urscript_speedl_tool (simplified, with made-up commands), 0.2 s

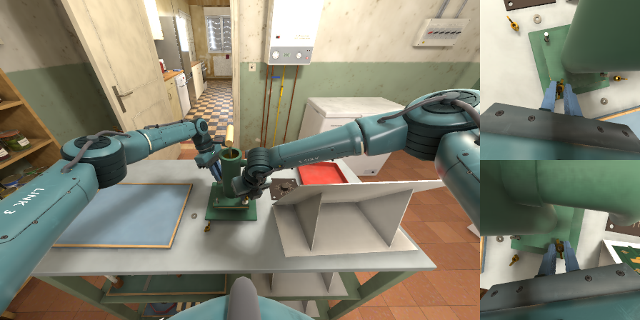R 21 432 376, -13 94 32, 93 0 37, 16. L -84 435 482, 32 94 -15, -44 0 -90, 16. Base. Camera 525, 0 59 80, 100 0 0

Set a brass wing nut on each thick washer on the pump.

right: speedl(in_tool([0.008, -0.015, 0.005, 0.00, 0.00, 0.00]), a=5)
right: rq_move(233)
left: speedl(in_tool([0.011, -0.005, 0.006, 0.00, 0.00, 0.00]), a=5)
left: rq_move(234)
set_base([0.000, 0.000, 0.00])
